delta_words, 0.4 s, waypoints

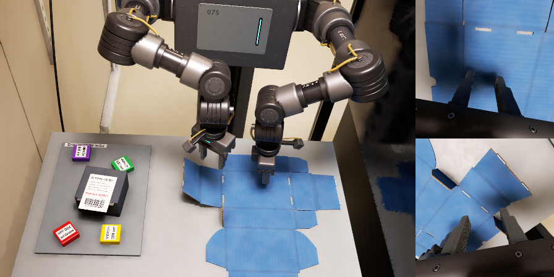R 69 1051 813, 4 100 3, -83 2 56, 49. L 236 1148 840, 11 99 0, -15 2 -99, 34. Base. Camera 1191, 4 76 65, 100 -5 0

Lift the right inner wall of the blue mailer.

R right 43 down 50 near 7 tipaway 2 cw 48 tipright 2 open 46 L right 4 up 10 away 59 tipaway 6 cw 50 tipright 1 close 34 B500500500
